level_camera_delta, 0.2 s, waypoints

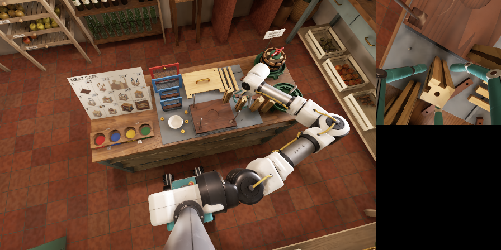R 336 971 522, 0 100 0, -21 0 98, 52, tips 0 -33 200, 28 17 200, -28 17 200. Base. Camera 1069, 0 93 36, 100 1 0

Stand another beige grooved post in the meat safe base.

R500500500500500500491t500507500i495497500m505496500 B500500500
